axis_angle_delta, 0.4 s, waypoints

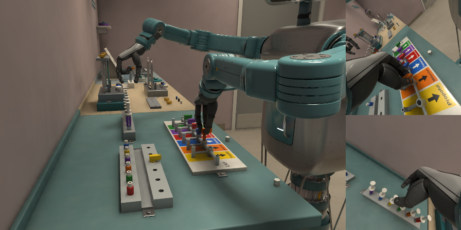R 632 -195 194, -2 24 -97, 100 10 0, 21, tips 15 22 124, 15 72 125, 6 44 74. L 395 52 76, 0 0 -100, -21 98 0, 7, tips 15 -35 124, 24 -56 126, 6 -58 125. Base. Camera 573 833 335, -10 -96 -26, -99 10 0

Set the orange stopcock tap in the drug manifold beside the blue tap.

right position: 0.0 0.0 0.0; gripper: 2.1; thumb: 0.0 0.0 0.0; index: 0.0 0.0 0.0; middle: 0.0 0.0 0.0
left position: 0.0 0.0 -0.9; gripper: 0.0; thumb: 0.1 -1.6 -0.6; index: -0.2 1.1 -0.5; middle: 0.0 0.6 -0.3
base: 0.0 0.0 0.0
